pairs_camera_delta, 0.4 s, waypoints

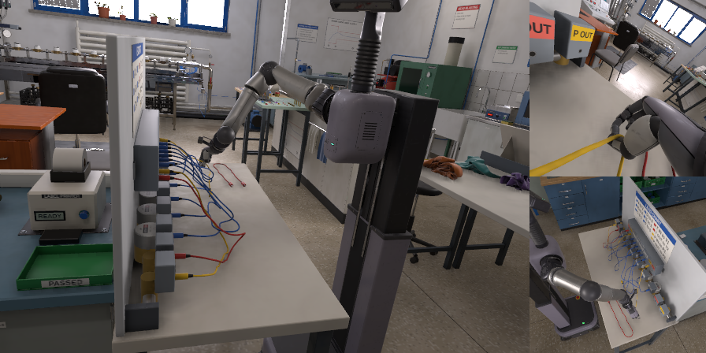R -265 -39 1519, -42 89 19, -33 -35 88, 0, tips 14 35 91, 16 42 92, 5 38 53, -8 36 47. Base. Camera 1352, 10 -94 -32

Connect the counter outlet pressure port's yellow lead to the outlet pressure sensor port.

position x=-3 y=-5 z=+13 rotation rx=-0.1 ry=-0.1 rz=+0.0 grip=+1 thumb thumb_x=+4 thumb_y=+20 thumb_z=-15 index index_x=+5 index_y=-19 index_z=-16 middle middle_x=+0 middle_y=+0 middle_z=+0 ring ring_x=+0 ring_y=-1 ring_z=+2 | base forward=+0 left=+0 turn_left=+0.0
